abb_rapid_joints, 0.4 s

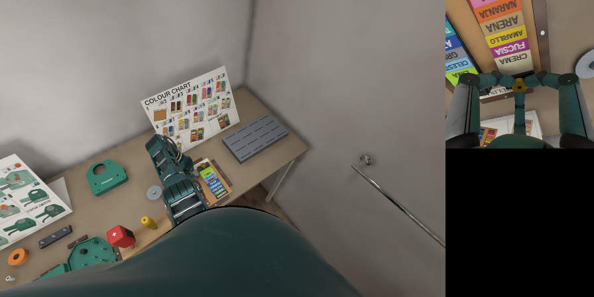R joints -39 34 46 -28 -105 -49, 446 237 31, 1 4 -100, 5 100 5, 19, tips 0 -19 135, 15 9 135, -15 8 135. Torso joints 831. Base. Head 9 57. Camera 99 11 852, 53 8 -84, 15 -99 0
MoveAbsJ [-38.9,34.3,46.0,-28.0,-105.4,-49.4], vmax, fine, tool0;
g_MoveTo 19.1;
Set_thumb [0.0,-18.9,135.4];
Set_index [15.3,8.8,135.1];
Set_middle [-14.7,8.5,135.1];
Set_torso [831.0];
Set_base [0.0,0.0,0.0];
Set_head [8.9,57.3];

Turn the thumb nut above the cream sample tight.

MoveAbsJ [-32.4,43.3,28.2,0.8,-109.1,1.1], vmax, fine, tool0;
g_MoveTo 4.7;
Set_thumb [0.0,-15.1,133.1];
Set_index [11.8,5.8,133.1];
Set_middle [-11.1,6.4,133.0];
Set_head [8.7,57.3];
